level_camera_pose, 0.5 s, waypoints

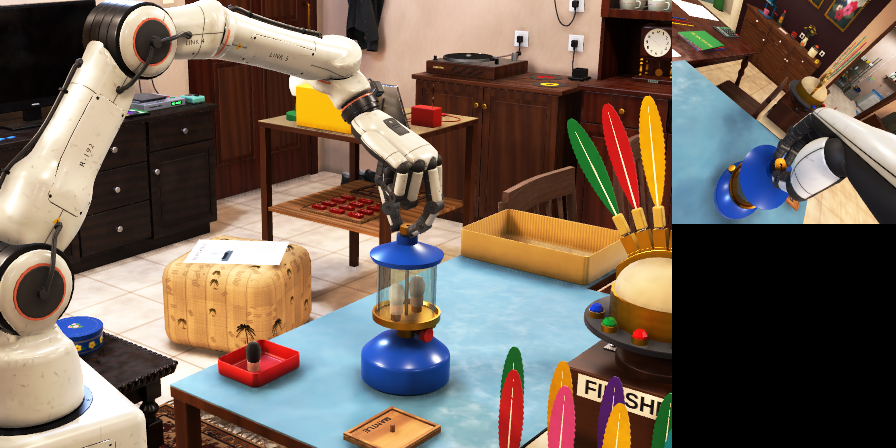R 120 483 1604, 0 100 0, 84 0 -55, 16, tips 20 46 176, 34 84 178, 9 84 178, -14 61 79, -31 59 72. Camera 1549, 0 29 96, 100 0 0
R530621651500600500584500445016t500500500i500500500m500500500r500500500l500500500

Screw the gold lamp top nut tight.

R530620651500600500555500417002t505516496i498491498m500492497r499500500l500500499
